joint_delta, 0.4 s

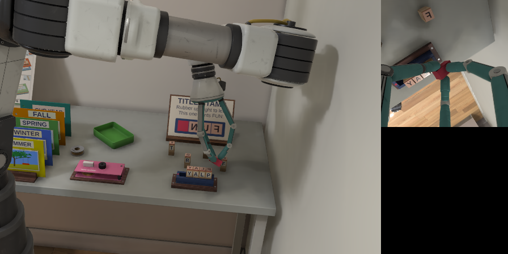R joints 83 50 -94 101 -107 100 -11, 458 -295 767, -14 -36 -92, -43 -82 39, 13, tips 0 -14 199, 8 5 198, -13 9 199. Torso joints 293. Base. Camera -390 -746 1358, 75 47 -47, 56 -82 7

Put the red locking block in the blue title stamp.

R455405533360687510105487t500502499i499499500m503497499 B500500500
